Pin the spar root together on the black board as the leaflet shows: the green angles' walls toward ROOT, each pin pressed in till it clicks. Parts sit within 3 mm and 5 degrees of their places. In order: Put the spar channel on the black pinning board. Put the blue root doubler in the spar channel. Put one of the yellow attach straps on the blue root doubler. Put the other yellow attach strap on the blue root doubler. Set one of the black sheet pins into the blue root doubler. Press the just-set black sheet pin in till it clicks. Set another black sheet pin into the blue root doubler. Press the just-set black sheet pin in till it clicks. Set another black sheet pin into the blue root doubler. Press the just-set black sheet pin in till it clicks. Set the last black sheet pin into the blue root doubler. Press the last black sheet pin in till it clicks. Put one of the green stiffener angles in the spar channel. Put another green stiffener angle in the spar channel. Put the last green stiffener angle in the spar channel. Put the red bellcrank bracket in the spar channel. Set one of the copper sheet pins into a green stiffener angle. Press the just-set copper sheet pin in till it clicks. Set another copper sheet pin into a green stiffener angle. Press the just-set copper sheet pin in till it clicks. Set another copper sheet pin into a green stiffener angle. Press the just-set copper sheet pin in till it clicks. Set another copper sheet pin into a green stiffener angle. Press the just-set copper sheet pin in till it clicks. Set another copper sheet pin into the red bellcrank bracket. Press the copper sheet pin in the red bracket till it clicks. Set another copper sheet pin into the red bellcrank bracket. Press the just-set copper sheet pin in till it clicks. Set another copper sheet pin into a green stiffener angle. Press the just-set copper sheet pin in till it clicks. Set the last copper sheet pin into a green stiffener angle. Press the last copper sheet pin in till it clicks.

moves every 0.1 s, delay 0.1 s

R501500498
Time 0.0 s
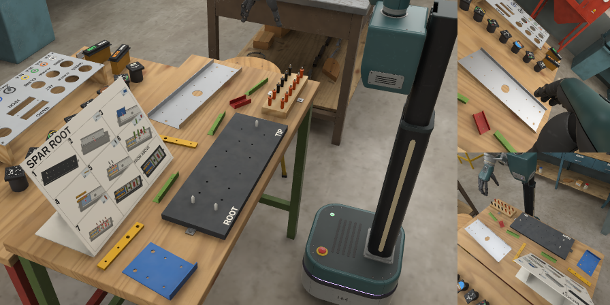C540 R525675624500600500406500534096t515488623i521606624m504606625r487607622l472604602e598611681

B499505500
B496515500
B493525500
R500499494 B492526500
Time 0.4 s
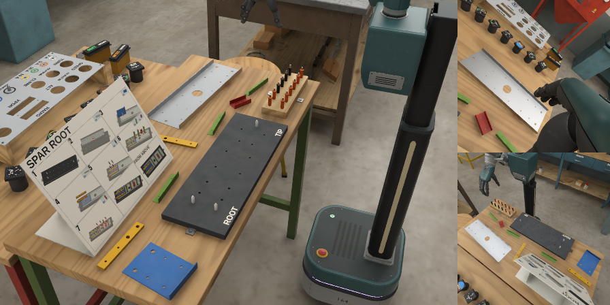C540 R525675619500600500406500534096t515488623i521606624m504606625r487607622l472604602e597611675

B495516500
B501509503
B509513510
B517525519
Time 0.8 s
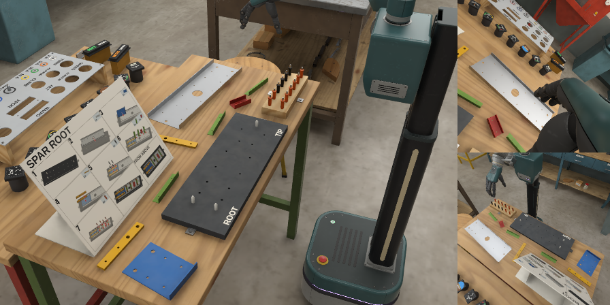C540 R523675611499600500405500533096t515488623i521606624m504606625r487607622l472604602e594612669

B523538527
B526548532
B528553535
B528554535
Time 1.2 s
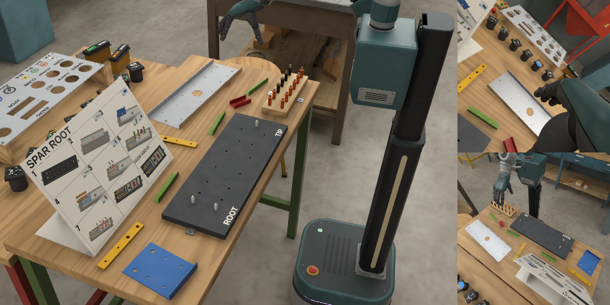C540 R501675581500600500403500522096t515488623i521606624m504606625r487607622l472604602e569611649

B527550533
B524544529
B519534524
B512523516
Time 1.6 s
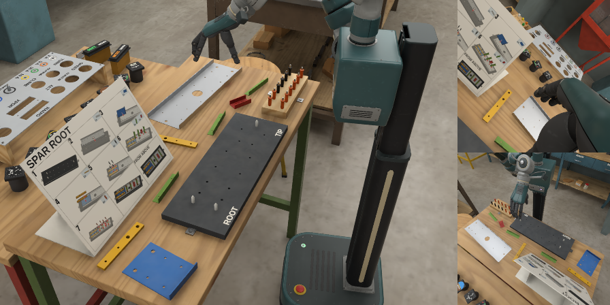C540 R487675558500600500401500515096t515488623i521606624m504606625r487607622l472604602e548611629

B506511508
hold
hold
hold
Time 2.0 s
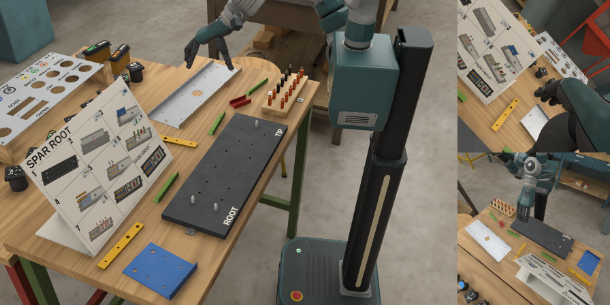C540 R486675555500600500401500514096t515488623i521606624m504606625r487607622l472604602e546611626

hold
hold
hold
hold
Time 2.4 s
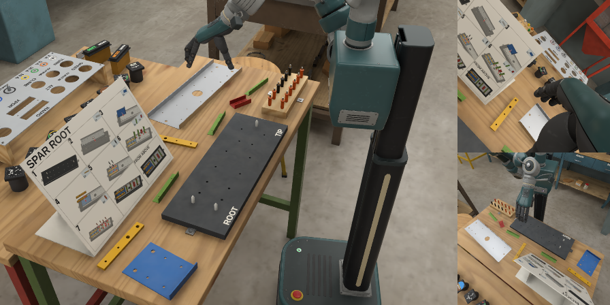C540 R486675555500600500401500513096t515488623i521606624m504606625r487607622l472604602e545611626

hold
hold
hold
Ri501500500r500487501l500497502
Ri502500500m501500500r500460494l502476507
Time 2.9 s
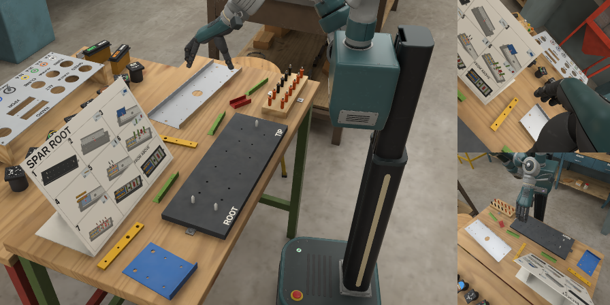C540 R486675555500600500401500513096t515488623i521606624m504606625r487606622l472604602e545611626

Ri502500500m502500500r502439468l506444494
Rm502500500r503449451l507439465
Rr502475453l504462454
Rr501495474l501490464
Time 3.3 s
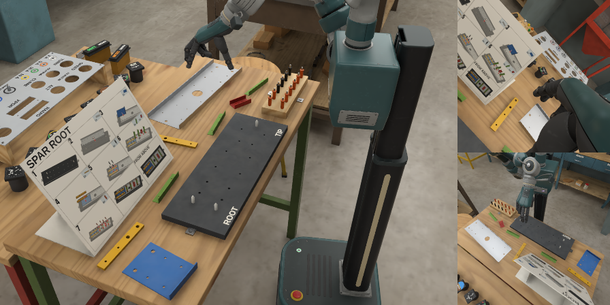C540 R486675555500600500401500513096t515488623i523606624m506606625r490541583l478541585e545611626

Rr500500490l500500488
R501500499t500501500i501497501m500499500l501501495
R498507508500501499500t500506501i501490501m500493500
R494516520500503499500t500511501i500485501m500488500
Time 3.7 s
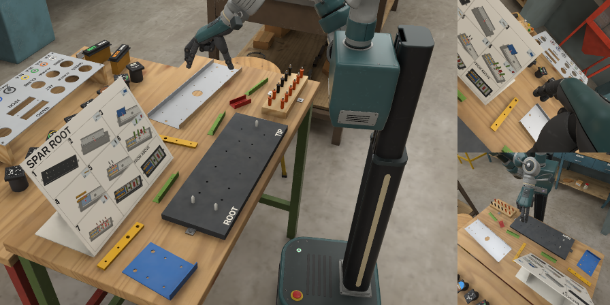C540 R485676556500600500401500514096t515490623i524601625m506604625r490540566l479539561e545612627

R490524532500504498500t500515501i500488500m500488500
R488528538500504497500t500513500i500489500m500488500
R487530540500505497500t500512500i500489500m500488500e500517524
R488530539500505498500t500513500i500488500m500488500e501516522
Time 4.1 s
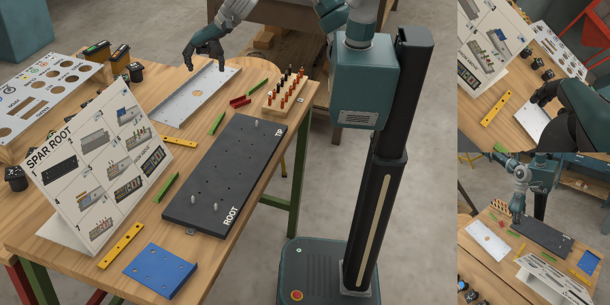C540 R481686570504600499402504519069t515505624i524587626m506590625r490540566l479539560e544619637

R488529538500505498500t500513500i500489500m500488500e500519523
R488529539500505498500t500511500i500488500m500488500e500520523
R487529540500505498500t500510500i500488500m500488500e500524524
R488529540499505498500t500509500i500494500m500488500e499532527
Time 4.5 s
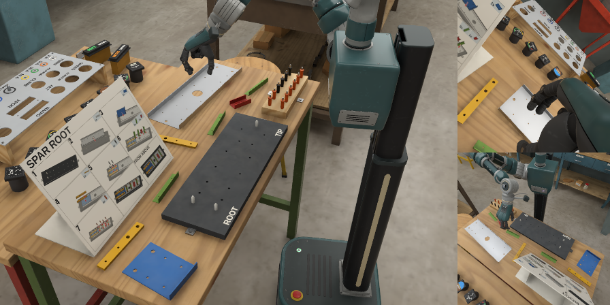C540 R474701590508600498404508528036t515520624i524570626m506573625r490540566l479539560e544628647

R488529540499505497500t500508500i500495500m500495500e500535526
R488529540500505497500t500503500m500496500e500536524
R488529539500505498500
R487530539500505498500t501508498i499495499m500494499r500500498l500500498e502532518
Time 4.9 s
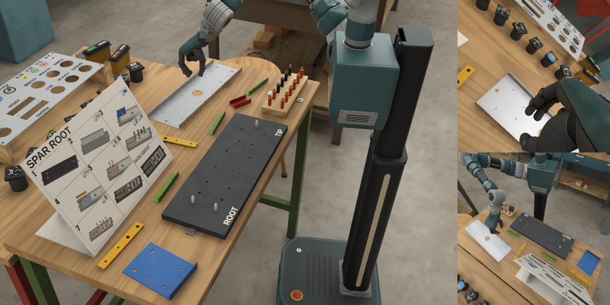C540 R469712606511599496407512534024t515527624i524565626m506567625r490540566l479539560e545643657

R488530540500505498500t500502500i500500499m500499500r500501500l500500499e503531516
R488529541499505498500i500501500
R488528540499505498500r500500501l500500501
R488529539500505498500e501524508
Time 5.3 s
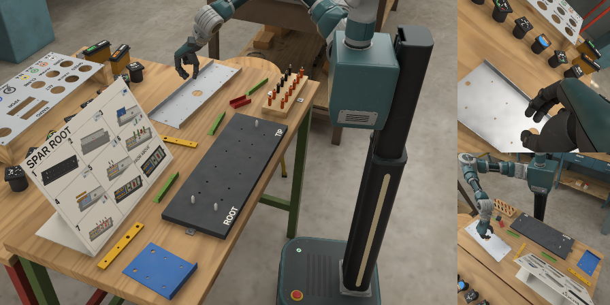C540 R463727626515599493410517541021t515529624i524565625m506565625r490541566l479539559e546654663

R488529539500505498500e498526506
R488529539499505498500e498521504
R490525534499505499500
R492519526500504499500
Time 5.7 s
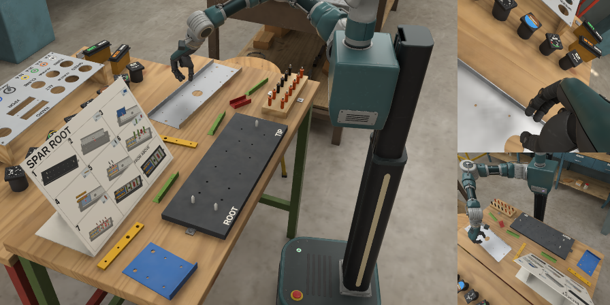C540 R458738641518598491414520547021t515529624i524565626m506565625r490540566l478539560e545663665

R495510514
R499503504
R501499500500500501500
R501499499
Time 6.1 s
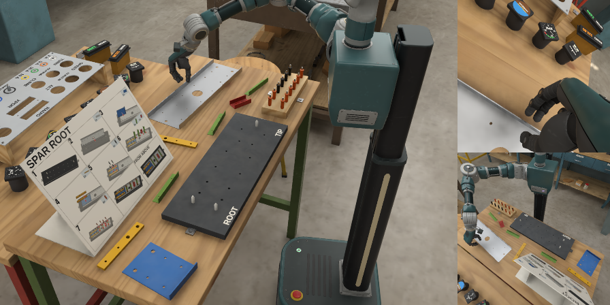C540 R456742647518598490415521549021t515529624i524565626m506565625r490540566l478539560e544665665

Rt500502500i500498500m500499500
R499503498t500506500i500495500m500495500
R497508498499500501500i500495500
R497511498498500501500t500505500i500494500m500495500
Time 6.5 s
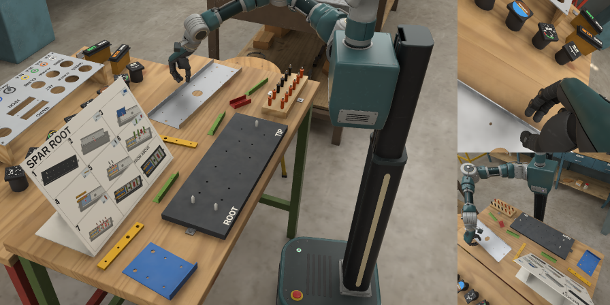C540 R455744647517598489415520548013t515533625i524561626m506561626r490540566l478539560e543666664

R500511498t500505500i500494500m500495500
R501509498t500505500i500494500m500495500
R501507499t500505500i500494500m500495500
Rt500505500i500495500m500494500
